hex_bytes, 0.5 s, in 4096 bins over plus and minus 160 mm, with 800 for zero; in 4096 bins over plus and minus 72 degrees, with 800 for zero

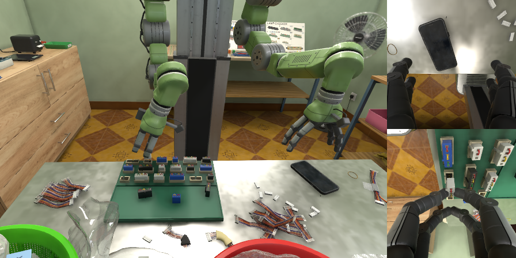R -148 417 555, -40 92 -3, 5 -1 -100, 5, tips 18 -11 146, 18 10 146, -18 3 146, -18 -6 145. L 380 372 551, 0 100 0, -100 0 -5, 126, tips 18 74 147, 18 -74 147, -18 -74 147, -18 74 147. Base. Camera 490, 2 51 86, 100 -4 0

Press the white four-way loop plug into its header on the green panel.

8227F0858800800800FFF800800800800800800800800800800800800805801803800800800000800800800800800800800800800800800800800800800
